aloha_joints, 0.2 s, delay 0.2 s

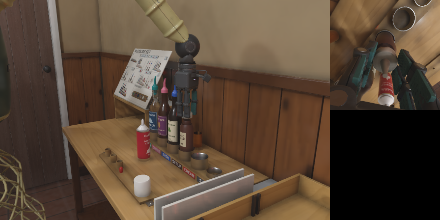R joints 132 12 -8 90 -3 -40 45, 805 -412 216, 0 0 -100, -84 -54 0, 36. Torso joints 713. Camera 364 -1266 481, 37 89 -26, 92 -39 -1
[2.296, 0.208, -0.146, 1.572, -0.045, -0.702, 0.782, 0.33, 0.713]

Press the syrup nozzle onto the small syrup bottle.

[2.265, 0.210, -0.142, 1.573, -0.041, -0.671, 0.782, 0.22, 0.713]
